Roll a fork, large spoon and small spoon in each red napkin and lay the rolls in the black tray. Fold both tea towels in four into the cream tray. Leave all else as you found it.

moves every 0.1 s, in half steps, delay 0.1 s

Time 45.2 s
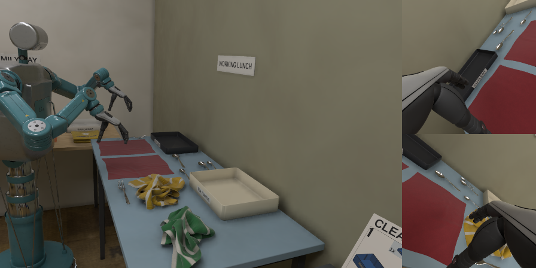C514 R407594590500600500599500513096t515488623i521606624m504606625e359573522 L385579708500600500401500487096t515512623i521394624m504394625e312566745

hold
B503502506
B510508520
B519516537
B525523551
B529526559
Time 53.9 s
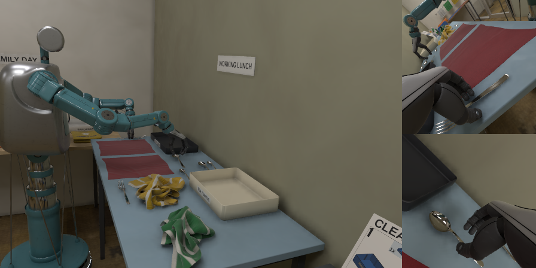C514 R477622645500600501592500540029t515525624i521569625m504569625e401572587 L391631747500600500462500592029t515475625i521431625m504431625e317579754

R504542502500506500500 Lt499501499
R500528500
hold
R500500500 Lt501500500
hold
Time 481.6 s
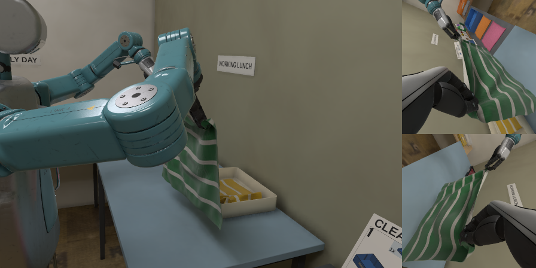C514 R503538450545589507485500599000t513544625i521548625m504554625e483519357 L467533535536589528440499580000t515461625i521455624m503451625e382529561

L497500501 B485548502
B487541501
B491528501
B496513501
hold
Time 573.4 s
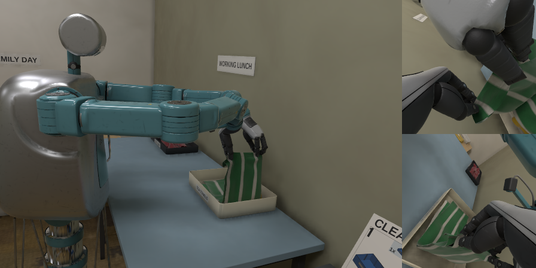C514 R532580515524597505480500598001t515536625i522550626m505553625e491534429 L559580526533592521446500584000t514465625i521451625m505450625e466538564

R491510525 L492510525
R490512528 L490512528500500502500
R489514532 L489514532
R489514532 L489514532497500503500
R489516530 L489516532
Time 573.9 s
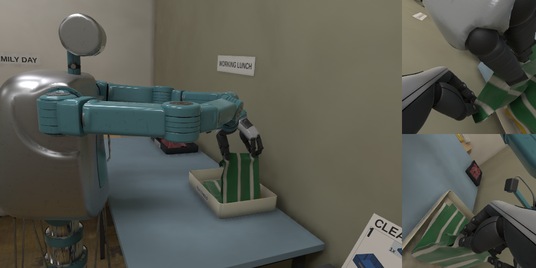C514 R529583523524597505480500598001t515536625i522550626m505553625e492535434 L556583534532593520446500584000t514465625i521451625m505450625e465540572

R490516528500500502500 L489516530
R490518528 L492518529499500504500
R490520528 L492520529
R490520528 L492520529497500503500e491504525
R492520529500500502500 L490520528
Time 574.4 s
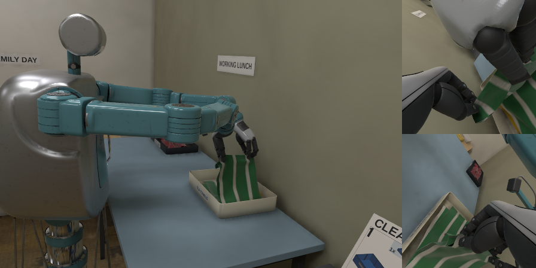C514 R526588530523597505480500598001t515536625i522550626m505553625e492537440 L553588541529594519446500584000t514465625i521451625m505450625e463543580

R489520530 L490520528500500502500
R490522528e498504526 L490522528499500504500
R490520526 L492522529
R492520527500500502500 L490520526498500502500
R490522526 L490522526498500502500
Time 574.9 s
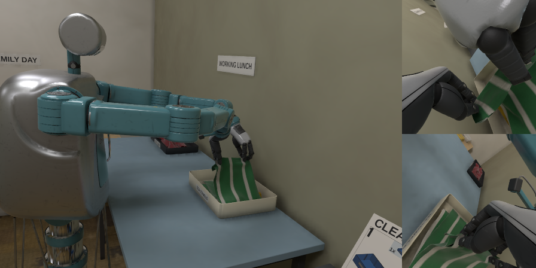C514 R524594538521598504480500598001t515536625i522550626m505553625e492540449 L550594550527595517446500584000t514465625i521451625m505450625e460546587

R490522526 L492522527497500503500
R492524525 L492522527
R492524525500500502500 L492524525500500502500
R490524526 L492526527499500504500
R490524526 L492524527
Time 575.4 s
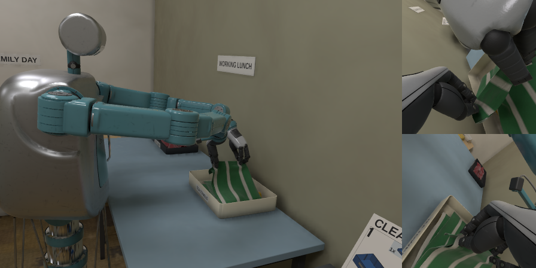C514 R521600545520598504480500598001t515536625i522550626m505553625e490544456 L548600557525596516446500584000t514465625i521451625m505450625e457550590

R491526525500500502500 L491524525498500502500
R492524525 L491524525498500502500
R492524525 L492524525
R491526525502500502500 L492526525499500504500
R493524521 L493524521
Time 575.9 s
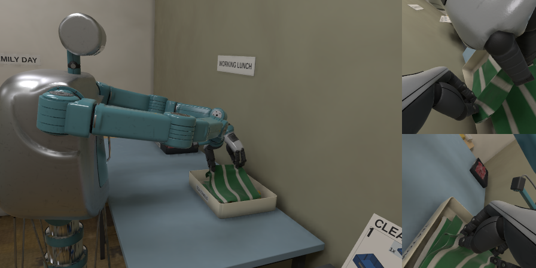C514 R519607552518598504480500598001t515536625i522550626m505553625e488548463 L546607563523596514446500584000t514465625i521451625m505450625e455553593

R494520517 L494520517
R495514513 L495516513
R496510509 L495510511
L499506506
R500502502
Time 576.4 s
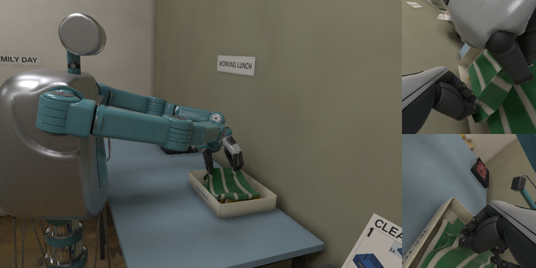C514 R518611555518598504480500598001t515536625i522550626m505553625e486550467 L544610566522596514446500584000t514465625i521451625m505450625e454555594

R500500500500500502500
R500500500
hold
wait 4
R500500502 L500500502
R499502504 L499502504
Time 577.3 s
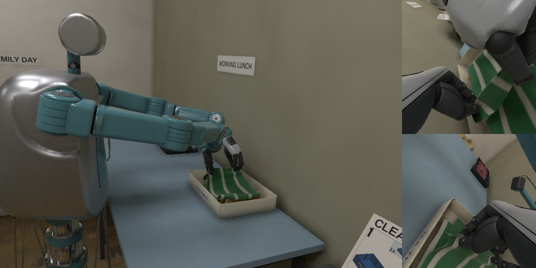C514 R518611555517599504480500598001t515536625i522550626m505553625e486551468 L545611566522596514446500584000t514465625i521451625m505450625e454555594

R498504508 L496502507498500502500
R496504509 L495504511
R495506513 L495506513
R495508513500500502500 L495508513
R495508515 L495508515500500502500
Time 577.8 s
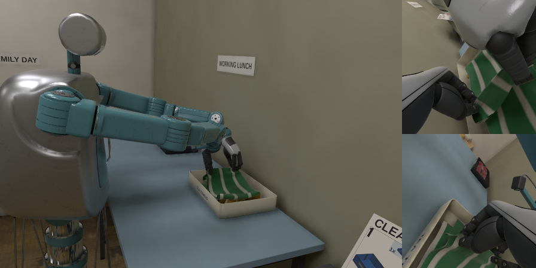C514 R517612558516599504480500598001t515536625i522550626m505553625e485551470 L544612569521597513446500584000t514465625i521451625m505450625e453556595

R495508515 L495508515
R495508515 L495508515
R493508515500500502500 L495510515500500502500
R495508513 L495510515
R495510515 L495508513
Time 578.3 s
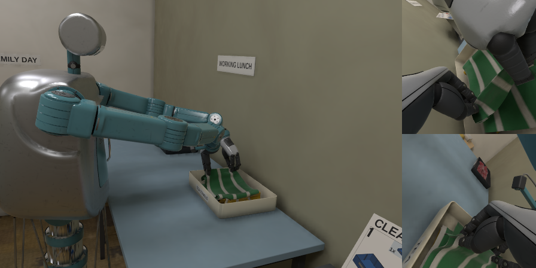C514 R515614561515599503480500598001t515536625i522550626m505553625e482553475 L542614573520597513446500584000t514465625i521451625m505450625e452557596

R495510513500500502500 L495510513500500502500
R495512511 L496512509
R499516504 L499514504497500503500
R500516498 L502516498
R504514493 L504516493497500503500
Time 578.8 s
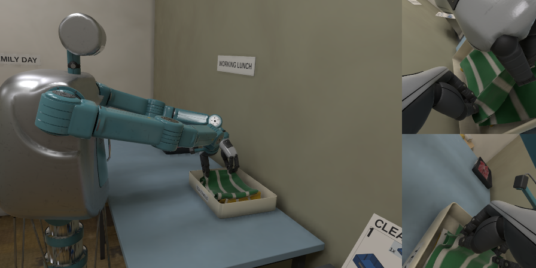C514 R514617564514599503480500598001t515536625i522550626m505553625e478555481 L541617575518598511446500584000t514465625i521451625m505450625e452558596

R504514491500500502500 L504514491
R505514489499500504500 L505512489500500502500
R505512489499500504500 L505512489500500502500
R506512489499500504500 L505512487497500503500
R507512487 L506512489
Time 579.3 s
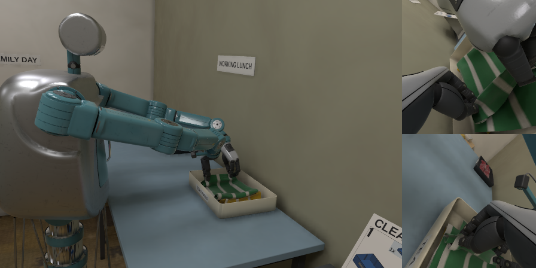C514 R516621561511599503480500598001t515536625i522550626m505553625e477557481 L542621572515598510446500584000t514465625i521451625m505450625e455559589

R505510489 L506510489
R504508491 L504508491
R501506494 L501506494
R501506496 L502506498
L502504498
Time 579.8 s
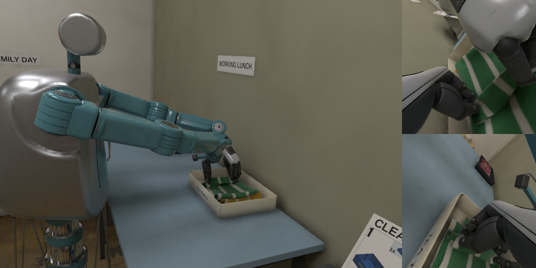C514 R516623559511599502480500598001t515536625i522550626m505553625e478558480 L543623570515598510446500584000t514465625i521451625m505450625e457560585

L500500498
hold
hold
hold
hold
R502492498 L500494500
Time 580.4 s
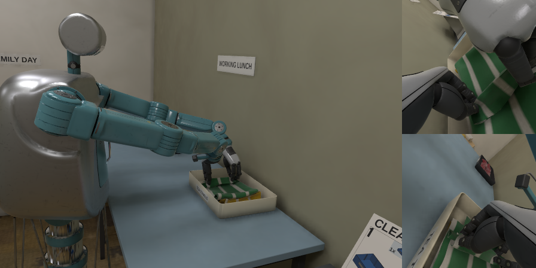C514 R516623559511599502480500598001t515536625i522550626m505553625e478558480 L543623570515598510446500584000t514465625i521451625m505450625e457560585

R500486498500500498500 L500486498500500498500
R501478496501500496500e522482472 L501476494503500497500
R499470494501500496500 L500470492503500495500
R503460488501500494500 L502462490504500493500e490482535
R503456484501500494500 L503456486504500493500
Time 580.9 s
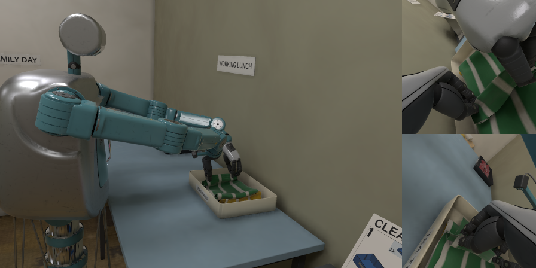C514 R517617557514599503480500598001t515536625i522550626m505553625e483554473 L544617568519597512446500584000t514465625i521451625m505450625e455558592

R505456479501500496500 L505454479503500495500
R507458477 L508458475503500495500
R510458474500500498500 L510460474
R510460472501500496500 L510462472503500497500
R511462470 L511462470503500497500
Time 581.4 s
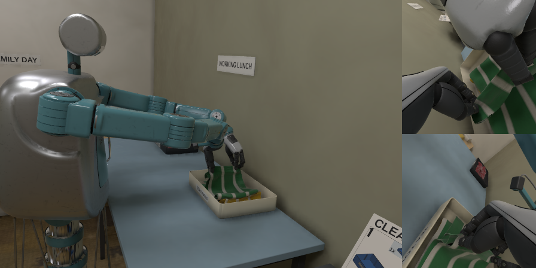C514 R519606551518598504480500598001t515536625i522550626m505553625e489547462 L546606562523596515446500584000t514465625i521451625m505450625e455553593

R513462468500500498500 L511462470503500497500
R511464470500500498500 L511462468501500496500
R511462470 L511462468501500496500
R511462470500500498500e507472467 L511462470503500497500
R511464468500500498500 L511462468503500497500
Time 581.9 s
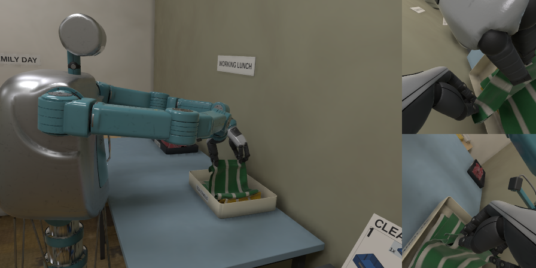C514 R522596543520598504480500598001t515536625i522550626m505553625e491541453 L549596554526595517446500584000t514465625i521451625m505450625e458548590

R512466466498500498500 L512466466503500497500
R512468464498500498500 L514468466503500497500
R514470464500500498500 L514472462503500497500
R515474460500500498500 L515474460501500496500
R515476458500500498500 L515478458501500496500
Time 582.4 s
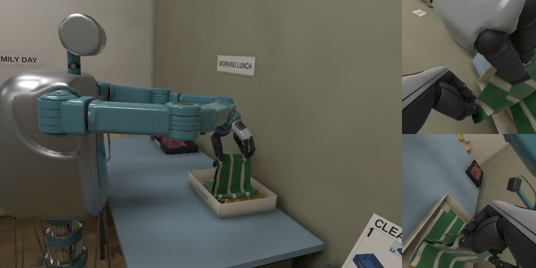C514 R526587533522597504480500598001t515536625i522550626m505553625e492537444 L553587545529594519446500584000t514465625i521451625m505450625e462543583

R515480458500500498500 L515480458501500496500
R514484462 L514484462503500497500
R511488470 L513488468
R509492477500498498500 L509492477
R508496483e499492485 L505494485500500498500
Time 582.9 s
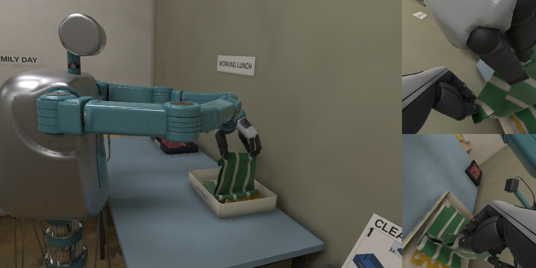C514 R529583524523597505480500598001t515536625i522550626m505553625e492536436 L556584536531593520446500584000t514465625i521451625m505450625e464541574

R504498491 L504498493e504492493
L501500496
hold
hold
hold
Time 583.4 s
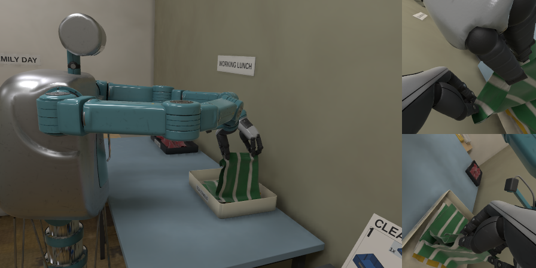C514 R530583523524597505480500598001t515536625i522550626m505553625e492534435 L556583534532593520446500584000t514465625i521451625m505450625e465540573

hold
hold
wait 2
R499504504 L499504506
R496506507502500500500 L498506510502500502500
R495510513 L497510514
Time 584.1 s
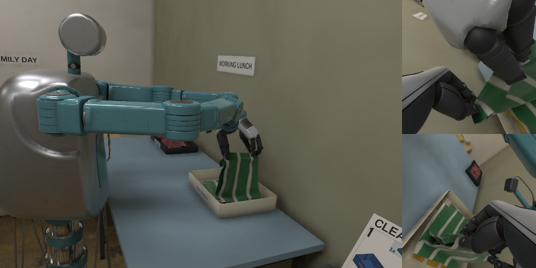C514 R530583524524597505480500598001t515536625i522550626m505553625e492535436 L556583535532593520446500584000t514465625i521451625m505450625e464540574

R494512517503500503500 L495512515502500502500
R493516521503500503500 L493516521503500505500
R492518525505500503500 L492518525505500505500
R492520525505500503500 L492520525505500505500
R492522525505500503500 L492522527503500505500
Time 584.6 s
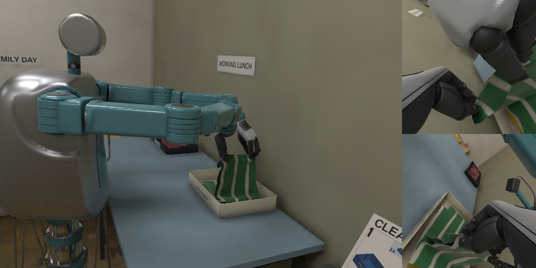C514 R528587528522597508480496598001t515536625i522550626m505553625e492538439 L555587540529593523446496584000t514465625i521451625m505450625e464541576

R492522525505500503500 L492522527505498505500
R492522525507500504500 L492522525505500505500
R491522525509500506500 L493520523505500505500
R493522523507500506500 L492522525507500506500
R493522523507500504500 L492522525507500506500
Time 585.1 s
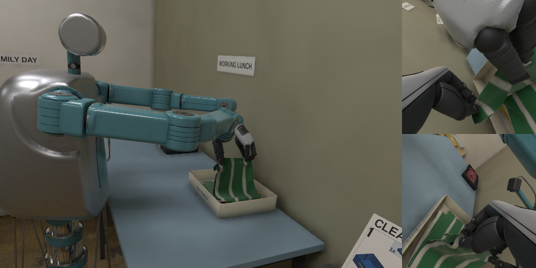C514 R526593536517597514480489597001t515536625i522550626m505553625e492544444 L552593547524593527446489584000t514465625i521451625m505450625e463543578

R492522525507500504500 L492522525507500506500
R493524523507500504500 L492522525507498506500
R493522523509500504500 L493524523507498506500
R493524523509500506500 L493524523507500506500
R493524523507500506500 L495524523507500506500
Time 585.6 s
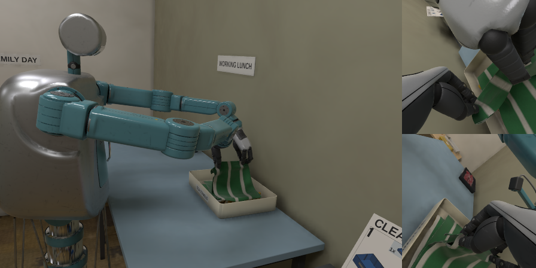C514 R524599542514597520481482597001t515536625i522550626m505553625e491550447 L550599553519593532446482583000t514465625i521451625m505450625e463545579

R493524523507500504500 L495524521507500506500
R493524523509500504500 L493526521507500506500
R493526521509500504500 L493526521507498506500
R493526521507500504500 L493526523507498506500
R495526521507500504500 L493524521507500506500
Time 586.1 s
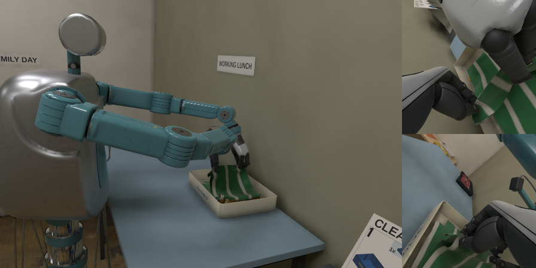C514 R521606549509596528482474595001t515536625i522550626m505553625e488558453 L548606560514591539447474581000t514465625i521451625m505450625e463548578

R495524521507498506500 L493524521507500506500
R496522518507500506500 L496522518505500505500
R495520515507500504500 L497518516505500503500
R495514511 L495514511503500503500
R496510507502500502500 L496510507503498503500
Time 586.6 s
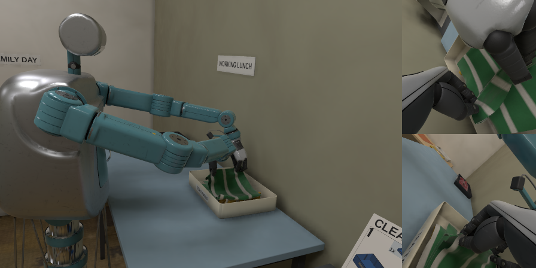C514 R520612554505594534482467593001t515536625i522550626m505553625e485563458 L547611565510590543449467579000t514465625i521451625m505450625e463549576

R499504504 L499506504
R500502502502500500500
R500500500
hold
hold
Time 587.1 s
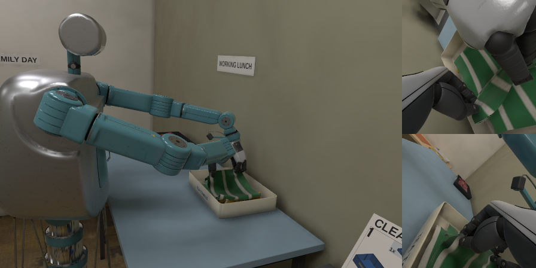C514 R520612554504594535483466592001t515536625i522550626m505553625e485564458 L546613566509589544448466578000t514465625i521451625m505450625e463550575

R496504507 L499504506
R495510513 L497508512500502500500
R494512517 L495512515
R495512513 L495512513
R496506509 L498508510
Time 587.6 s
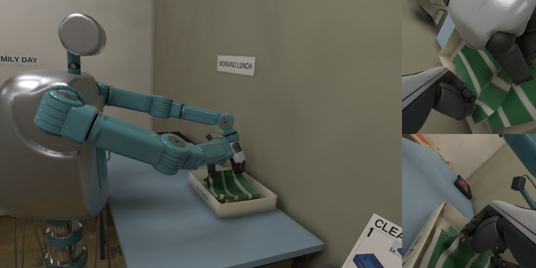C514 R519615557504594535483466592001t515536625i522550626m505553625e483565462 L546615568509589544449466579000t514465625i521451625m505450625e462551577

Re502494502 L499502504
R500500500
hold
hold
L500500500498500498500
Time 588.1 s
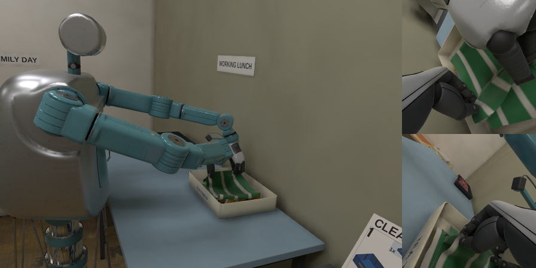C514 R518615558504594535483466592001t515536625i522550626m505553625e484564462 L545615569509589544449466579000t514465625i521451625m505450625e462551577

Rt502520492i498488495m500497497 Lt503479492i499510495m500503497
Rt501502498i499507500m499509499 L500500500500500500500t502497498i500490501m499490500
Rt500488500i499514500m499518500 Lt501511500i500479501m499482500
Rt500484500i499522500m500518500 L500500500t501516500i499479501m500483500
Rt500484501i500519499 Li499483499m500486500
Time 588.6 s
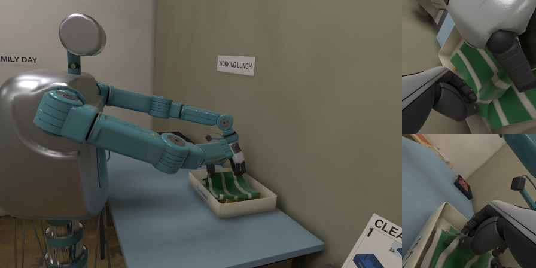C514 R518615558504594535483466592015t515532624i521559626m504565625e484564462 L546615569510589544449467579015t515468624i522438626m504437625e462551578

Rt500492500i500510499m500504500 Lt500507500i500493499
Rt500498500
hold
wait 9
R500496500 L500494500
R500490500 L500490500
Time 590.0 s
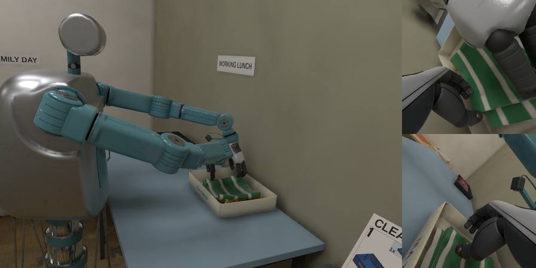C514 R518615558504594535483466592036t515521624i521573625m504572625e484564462 L546615569510589544449467579037t515479624i521428625m504427625e462551578

R500482500 L500482500
R500478500 L500478500
R500476500 L500476500e500480510
R500478500 L500478500
R500482500 L500482500
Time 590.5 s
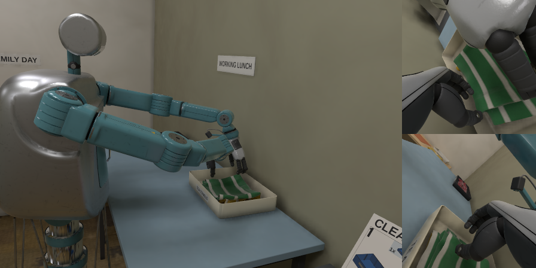C514 R518610558504594535483466592036t515521624i521573625m504572625e485562460 L545610569510589544449467579037t515479624i521428625m504427625e462547580

R500486500 L500486500
hold
L500498500
R500500500
hold
hold
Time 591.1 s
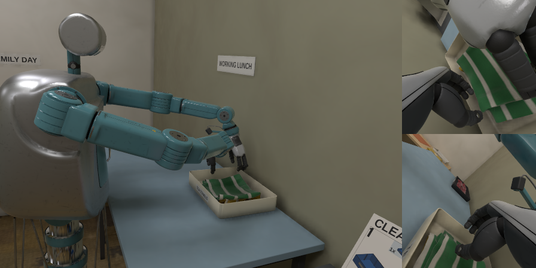C514 R518608558504594535483466592036t515521624i521573625m504572625e486561460 L546607569510589544449467579037t515479624i521428625m504427625e462546581

R500498498 L497498503t500506500i500494500m500494500
R501496496 L496496507500500502500t500512500i500488500m500489500
R502494492 L493492513t500516500i500484500m500484500
R502494490 L491490512498500502500t500518500i500483500m500483500
R503494488 L488488518497498503500t500518500i500482500m500482500
R503492486 L485488523t500518499i500486500m500483501
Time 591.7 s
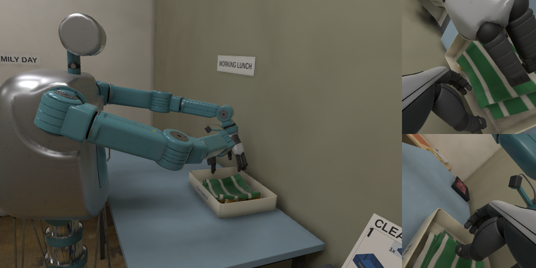C514 R519607556504594535483466592036t515521624i521573625m504572625e486560458 L544606571509590543449467579069t515495624i521411625m504411625e461546584

R503490484 L483488523497498503500i500491499m500488500
R503490486 L481488522497498505500i500495499
R503490486 L481490522497498505500
R505492485 L479492522497498505500
R503492484 L479496522497498505500
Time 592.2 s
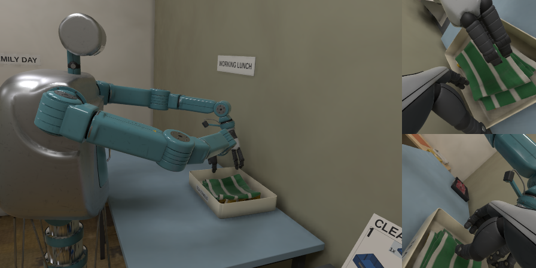C514 R520604553504594535483466592036t515521624i521573625m504572625e487560454 L539603577505591541449467579096t515512623i522395624m504394625e458545591

R503492484 L477498522497498505500
R503492484 L475500519
R503492484 L475500519497500503500
R504492482 L475500519497500505500
R501492484e507488485 L474500517497498505500
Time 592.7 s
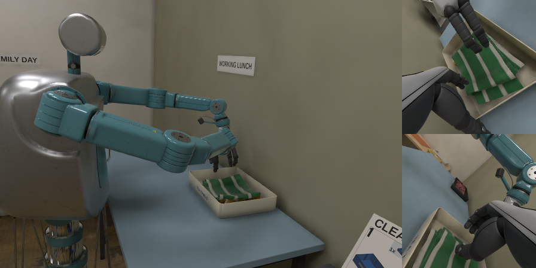C514 R521602548504594535483466592036t515521624i521573625m504572625e488559449 L532603582500592538449467580096t515512623i522394624m504394625e453545600

R503494484 L472502514497498505500
R503494484 L472502516
R501494484 L472502514497500503500
R504494482 L472502514497500505500
R504494482 L473502512497500505500
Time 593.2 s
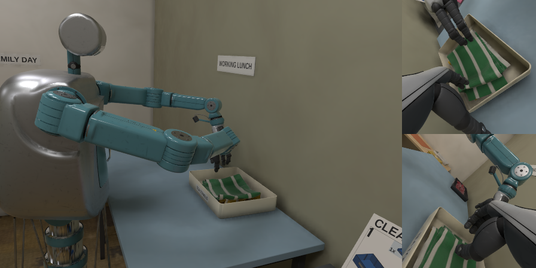C514 R521600544504594535483466592036t515521624i521573625m504572625e489557445 L526603586497593537450467580096t515512623i522394624m504394625e449545605

R502494482 L473502512499500506500
R502494482 L471502510499500506500e481494520
R503494484 L470504508497498505500e483492521
R503494484 L470504508497498505500e481498520
R503496484 L472506506497500505500
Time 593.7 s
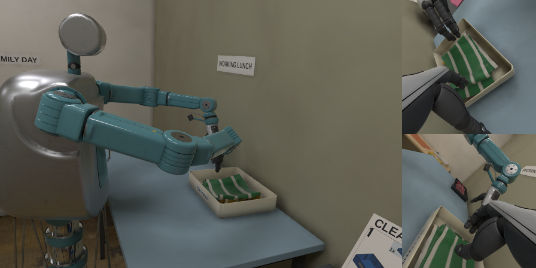C514 R522599540504594535483466592036t515521624i521573625m504572625e490557441 L518603589492594534451466580096t515512623i522394624m504393625e444545611

R502496482 L473510500497500505500
R502496482 L477518495
R504496482 L483524494
R501496484 L489528495
R502496482 L492530498
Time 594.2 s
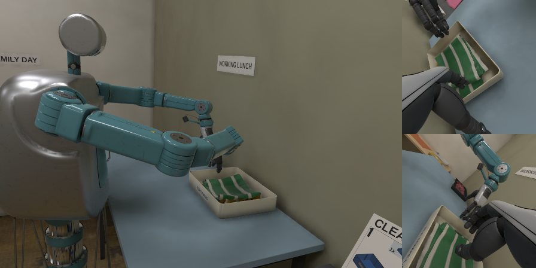C514 R523597535504594535483466592036t515521624i521573625m504572625e490556437 L511607589489594533452466581096t515512623i522394624m504393625e440546614

R502496482 L494530499
R502498482 L498530500
R502498482 L500532500
R503498486 L500528500
R503498488 L500522500
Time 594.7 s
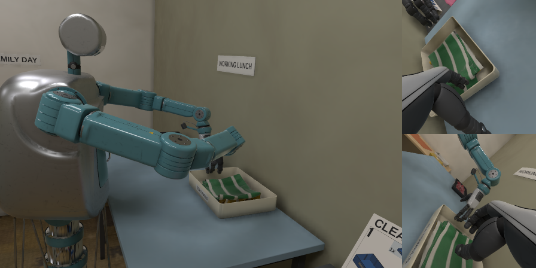C514 R523597530504594535483466592036t515521624i521573625m504572625e489556433 L510615588489594533452466581096t515512623i522394624m504393625e440550614

R502498490 L500516502
R502498492 L500512502
L500506500
hold
hold
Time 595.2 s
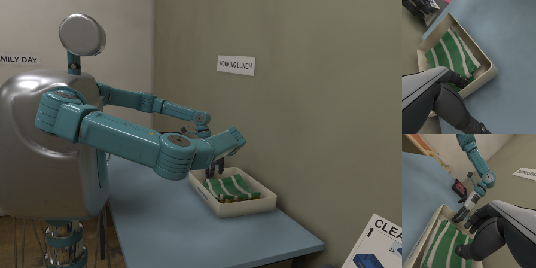C514 R524596528504594535483466592036t515521624i521573625m504572625e489556431 L510619588489594533452466581096t515512623i522394624m504393625e440552613

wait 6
L500502500
L500504500
L500506500
L500506500
L500508500
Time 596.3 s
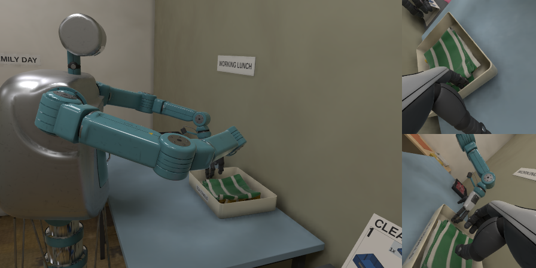C514 R524596528504594535483466592036t515521624i521573625m504572625e489556431 L510620588489594533452466581096t515512623i522394624m504393625e440553613

L498510500
L498512500
L500512500
L500510498
L500508498
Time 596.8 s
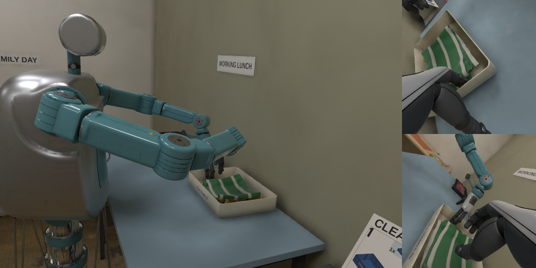C514 R524596528504594535483466592036t515521624i521573625m504572625e489556431 L510623588489594533452466581096t515512623i522394624m504393625e440554613

hold
L500504500
hold
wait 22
L498500502
L498502502500498502500
